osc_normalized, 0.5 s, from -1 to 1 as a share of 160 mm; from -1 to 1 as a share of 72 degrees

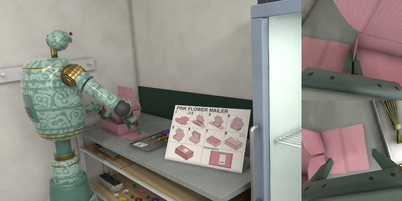R 431 -173 52, 35 12 -93, -3 -99 -14, 110. L 512 204 40, 70 -6 -71, -8 -100 0, 2. Base. Camera -663 -1779 635, 60 77 -20, 77 -63 -9

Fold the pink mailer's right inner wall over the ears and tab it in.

[0.126, 0.049, -0.171, 0.014, 0.000, 0.012, -1.00, 0.000, 0.009, 0.001, -0.046, 0.008, -0.001, 1.00, 0.000, 0.000, 0.000]
